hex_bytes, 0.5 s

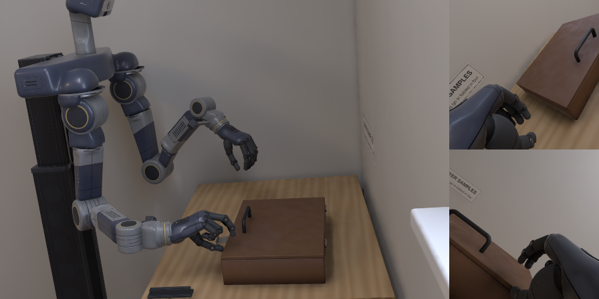R -62 597 1387, 76 64 6, 64 -77 6, 36, tips 15 22 124, 24 73 125, 6 73 126, -10 40 66, -21 39 59. L 0 533 1805, 13 99 -10, -78 17 60, 20, tips 15 -29 124, 21 -65 125, 4 -64 125, -12 -65 121, -27 -67 109. Base. Camera 696, -3 25 97, 99 10 0

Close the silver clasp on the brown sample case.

8726D87068008008009B67FA7E57F9800800800800800800800800800800800800800800800800800800C90800800800800800800800800800800800800800800800800800800
